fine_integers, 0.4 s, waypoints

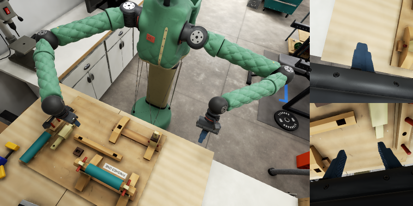R 839 -185 152, -14 0 -99, 1 -100 0, 66. L 647 484 197, 57 1 -82, 2 -100 0, 0. Base. Camera 1084 326 1018, -54 -15 -83, -40 91 10
83931,-18485,15189,-31325,-81,2273,6636,64716,48442,19750,-29888,-327,-9390,0,0,0,0

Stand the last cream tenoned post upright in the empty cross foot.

88881,-24084,8614,-31143,-59,3961,6636,64769,48477,19696,-29888,-328,-9399,0,-7,0,-1
